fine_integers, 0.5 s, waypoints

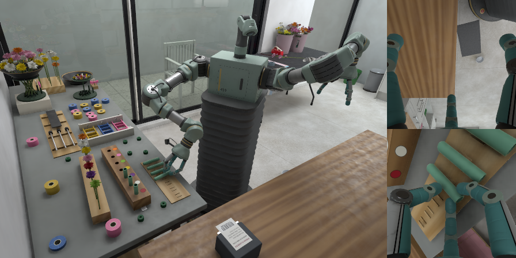R 526 -138 33, 54 -29 -79, -69 37 -62, 22, tips 0 -25 147, 18 7 147, -12 5 146. L 48 504 405, 0 0 -100, 0 -100 0, 142, tips 0 82 147, 71 -41 147, -71 -41 147. Base. Camera 1363 370 858, -78 -36 -51, -44 90 4
52578,-13770,3331,-13778,23086,-7942,2217,0,-2529,14672,1781,709,14735,-1171,519,14594,4773,50387,40501,31394,3,-36,14210,0,8201,14656,7110,-4105,14652,-7110,-4103,14653,0,0,0

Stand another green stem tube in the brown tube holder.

55196,-18114,9444,-7669,24730,-3081,680,0,-2556,14676,1166,564,14508,-635,549,14375,4755,50390,40506,31403,1,-34,14210,0,8202,14656,7110,-4105,14652,-7111,-4104,14652,5,-12,-1
